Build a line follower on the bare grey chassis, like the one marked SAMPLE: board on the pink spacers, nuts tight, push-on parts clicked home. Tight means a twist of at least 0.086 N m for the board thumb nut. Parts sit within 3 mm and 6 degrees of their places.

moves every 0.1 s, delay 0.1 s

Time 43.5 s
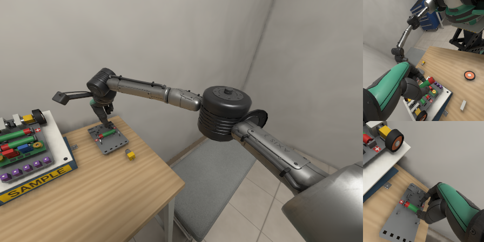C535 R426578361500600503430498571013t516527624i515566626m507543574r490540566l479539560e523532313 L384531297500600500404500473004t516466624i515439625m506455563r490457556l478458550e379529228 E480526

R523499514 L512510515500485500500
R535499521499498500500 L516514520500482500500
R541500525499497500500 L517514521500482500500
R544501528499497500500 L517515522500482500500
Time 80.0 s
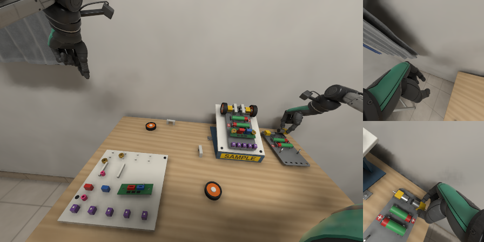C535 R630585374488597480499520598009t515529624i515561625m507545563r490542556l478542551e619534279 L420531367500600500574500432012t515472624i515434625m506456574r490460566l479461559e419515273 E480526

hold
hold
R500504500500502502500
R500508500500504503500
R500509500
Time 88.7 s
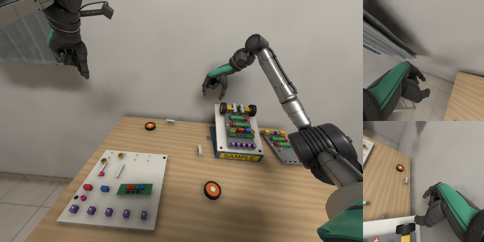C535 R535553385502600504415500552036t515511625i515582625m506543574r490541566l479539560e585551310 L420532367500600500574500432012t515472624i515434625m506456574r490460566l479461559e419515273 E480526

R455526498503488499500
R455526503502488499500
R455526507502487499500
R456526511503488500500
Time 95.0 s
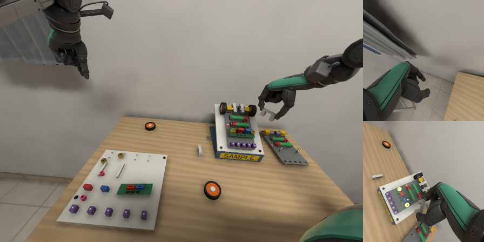C535 R577548347511599507457498590024t514520624i514572625m506545563r490543556l478542551e614562275 L420532367500600500574500432012t515472624i515434625m506456574r490460566l479461559e419515273 E480526

R545528526500513499500
R545528526500513499500
R545527526500513499500
R545528526500513499500
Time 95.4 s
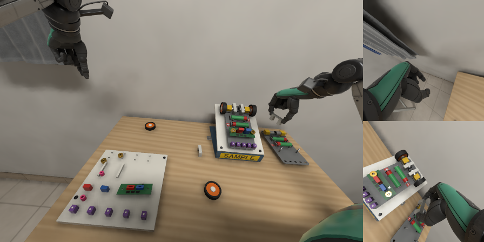C535 R596558357512599504475499597024t514520624i514572625m506545563r490543556l478542551e613566272 L420532367500600500574500432012t515472624i515434625m506456574r490460566l479461559e419515273 E480526

R545528527500513500500
R544529526500512500500
R543530525501512499500e497500506
R535531520501510499500
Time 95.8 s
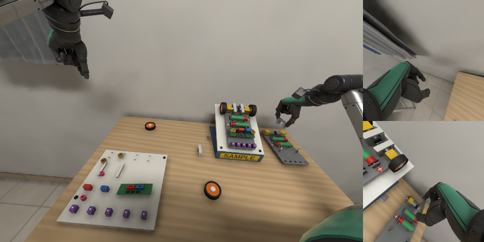C535 R612568367512599501490500600024t514520624i514572625m506545563r490543556l478542551e613566273 L420532367500600500574500432012t515472624i515434625m506456574r490460566l479461559e419515273 E480526

R524532514501507499500
R513524507501504499500
R506511503
R502503500
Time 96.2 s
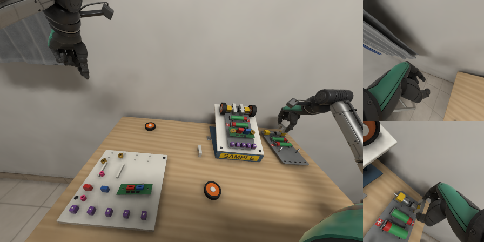C535 R625582375513599500503499600024t514520624i514572625m506545563r490543556l478542551e612567274 L420532367500600500574500432012t515472624i515434625m506456574r490460566l479461559e419515273 E480526

hold
hold
hold
R497500500
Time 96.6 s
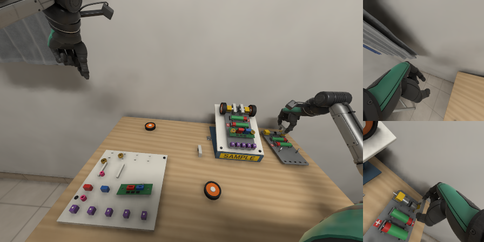C535 R626582375513599501503499600024t514520624i514572625m506545563r490543556l478542551e612568274 L420532367500600500574500432012t515472624i515434625m506456574r490460566l479461559e419515273 E480526

R494500501500500499500
R493501501
R494501500500500499500
R496504500
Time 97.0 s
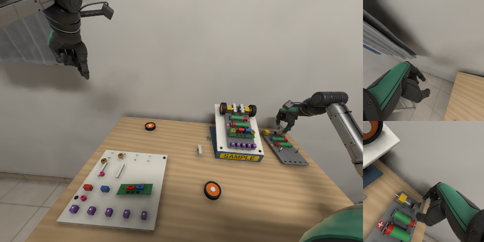C535 R623583375514599501503499600024t514520624i514572625m506545563r490543556l478542551e612568274 L420532367500600500574500432012t515472624i515434625m506456574r490460566l479461559e419515273 E480526

R499507500
R500508500
R500508499
R500505499
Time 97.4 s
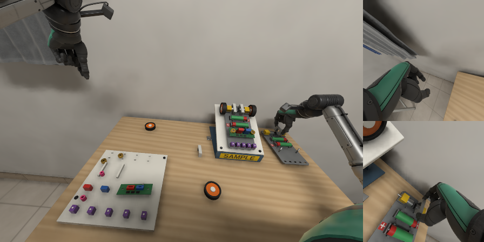C535 R623586375514599501503499600024t514520624i514572625m506545563r490543556l478542551e611569273 L420532367500600500574500432012t515472624i515434625m506456574r490460566l479461559e419515273 E480526

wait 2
R500500500
R500501500
R500504500
R500506500
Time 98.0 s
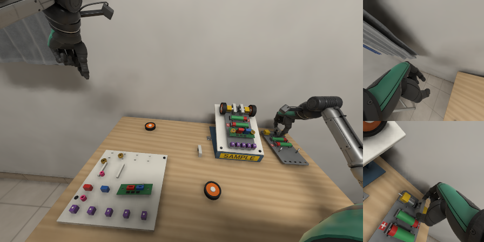C535 R623587375514599501503499600024t514520624i514572625m506545563r490543556l478542551e611570273 L420532367500600500574500432012t515472624i515434625m506456574r490460566l479461559e419515273 E480526

hold
R500501500
hold
hold
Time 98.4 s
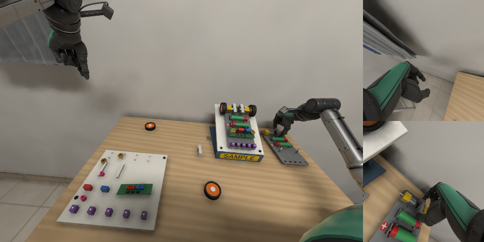C535 R623589375514599501503499600024t514520624i514572625m506545563r490543556l478542551e610571273 L420532367500600500574500432012t515472624i515434625m506456574r490460566l479461559e419515273 E480526

R500503500
R500506500
R501508499
R501510499
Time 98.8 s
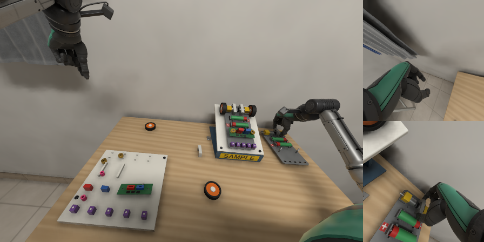C535 R623589376515599501503498600024t513520624i514572625m506545563r490543556l478542551e611571273 L420532367500600500574500432012t515472624i515434625m506456574r490460566l479461559e419515273 E480526

R501510500
R501510500
R502510500499500500500
hold
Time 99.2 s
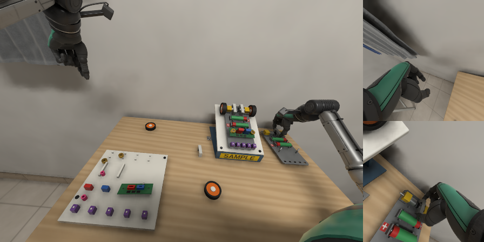C535 R623589376515599502503498600024t513520624i514572625m506545563r490543556l478542551e611571273 L420532367500600500574500432012t515472624i515434625m506456574r490460566l479461559e419515273 E480526

hold
R501511500
R501512500
hold
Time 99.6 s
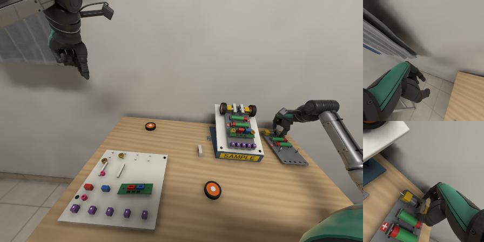C535 R623589376515599502503498600024t513520624i514572625m506545563r490543556l478542551e611572273 L420532367500600500574500432012t515472624i515434625m506456574r490460566l479461559e419515273 E480526

R502510500
R502507500
R501503500
R501500500
R500497500
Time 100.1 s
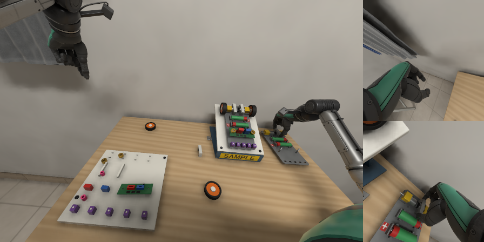C535 R623589376515599501503498600024t513520624i514572625m506545563r490543556l478542551e611571272 L420532367500600500574500432012t515472624i515434625m506456574r490460566l479461559e419515273 E480526

R500496500
hold
Rt504529492
hold
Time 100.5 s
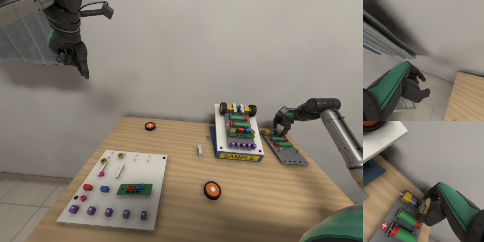C535 R623588375515599501503499600024t514520624i514572625m506545563r490543556l478542551e610571272 L420532367500600500574500432012t515472624i515434625m506456574r490460566l479461559e419515273 E480526

hold
hold
R500500500
R500502500t502522494i504478494
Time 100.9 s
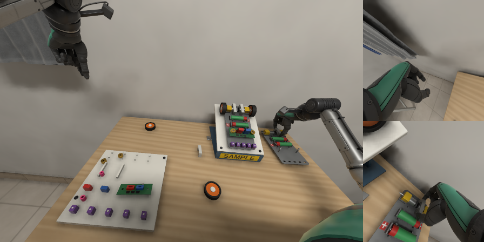C535 R623588375515599501503498600024t514520624i514572625m506545563r490543556l478542551e610571272 L420532367500600500574500432012t515472624i515434625m506456574r490460566l479461559e419515273 E480526

Rt500508499i501492499
Rt500499500i500501500
Rt500499500
Rt500498500i500502500
Rt500498500i500502500
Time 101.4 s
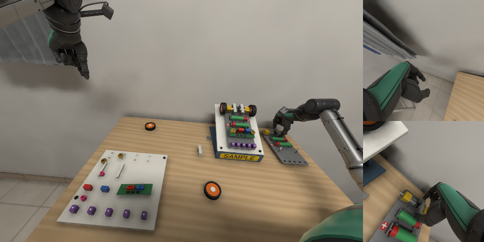C535 R623589376515599501503499600028t514517624i514574625m506545563r490543556l478542551e610571272 L420532367500600500574500432012t515472624i515434625m506456574r490460566l479461559e419515273 E480526

Rt501495500i500505500m500499502r500499501l500499501
Rt501495500i500505500m500499506r500497503
Rt501495500i501503500m500498507r500498506l501498505
Rt501496500m500499507l501499503
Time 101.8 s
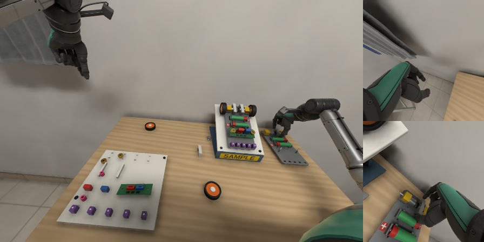C535 R623589376515599501503499600031t514515624i514579625m506544565r490541557l478541551e610571272 L420532367500600500574500432012t515472624i515434625m506456574r490460566l479461559e419515273 E480526

R500498499m500500506l501499506
R500487499r500500502
R500475500r500500502l500499504
R499469501t500501500r500500502l500500502
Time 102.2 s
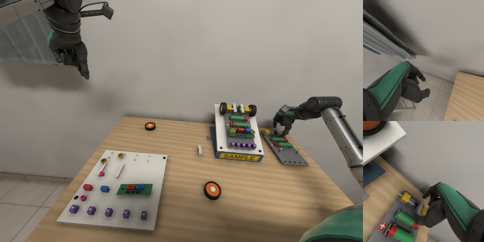C535 R623585375515599501503499600035t515512624i515580625m506543574r490540563l479539558e611570273 L420532367500600500574500432012t515472624i515434625m506456574r490460566l479461559e419515273 E480526

R499471500r500500502
R500481500r500500502
hold
hold
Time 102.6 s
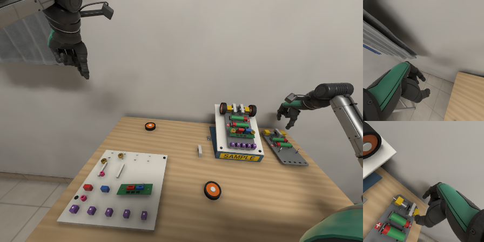C535 R623576376515599501503498600034t515513624i515580625m506543574r490540565l478539559e612565276 L420532367500600500574500432012t515472624i515434625m506456574r490460566l479461559e419515273 E480526

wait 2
R499500500
R497500502500499500500 B499499499
R495499503 B497498498
R494499504 B496498498
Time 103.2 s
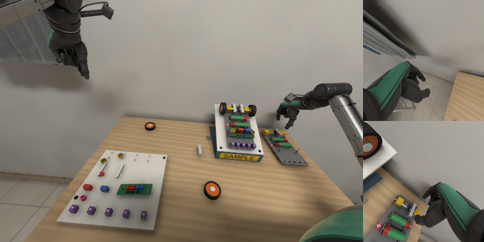C535 R622576376515599501503499600034t515513624i515580625m506543574r490540566l478539559e612565276 L420532367500600500574500432012t515472624i515434625m506456574r490460566l479461559e419515273 E480526

R492500505 B495497497
R489499507500499500500 B495496496
R488499508 B494495495
R487500509500499500500 B493495494
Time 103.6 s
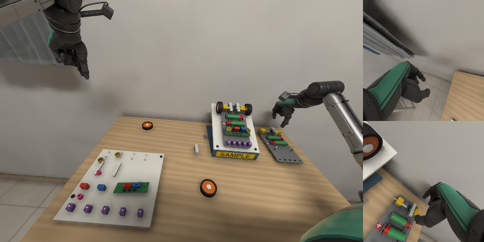C535 R618576379515599501502499600034t515513624i515580625m506543574r490540566l478539559e612564278 L420532367500600500574500432012t515472624i515434625m506456574r490460566l479461559e419515273 E480526

R485500510 B491494494
R483499510501498500500 B490493494
R481499511 B490493493
R480500513500498501500e497493510 B490493492
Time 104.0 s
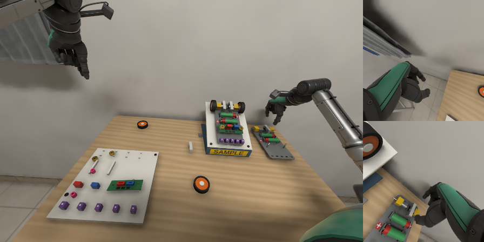C535 R611576383515599501500499600034t515513624i515580625m506543574r490540566l478539559e611562281 L420532367500600500574500432012t515472624i515434625m506456574r490460566l479461559e419515273 E480526

R478500514500498501500 B489492492
R477500514 B488491491
R476499514501498500500 B487491491
R476499514 B486491490
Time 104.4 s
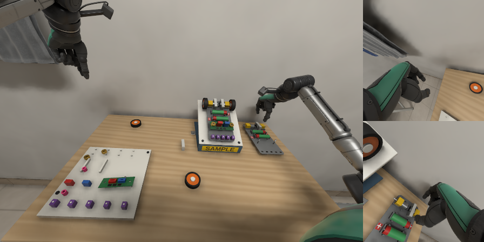C535 R602576389515599501498499600034t515513624i515580625m506543574r490540566l478539559e608559287 L420532367500600500574500432012t515472624i515434625m506456574r490460566l479461559e418515273 E480526

R474499515500498500500 B486491490
R473499515500498500500 B486491490
R472500516500498500500 B486490490
R472500515501498500500 B486490490
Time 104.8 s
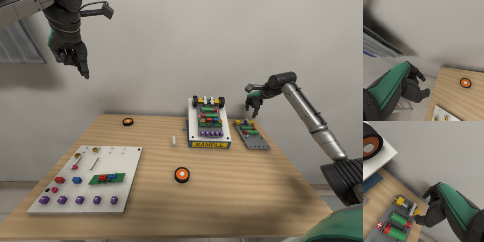C535 R591576395515599501495499600034t515513624i515580625m506543574r490540566l478539559e602560294 L420532367500600500574500432012t515472624i515434625m506456574r490460566l479461559e418515273 E480526

R473500515501498500500 B486490490
R472500514501497500500 B486490490
R472499514 B486490490
R472499514500498500500 B486490490
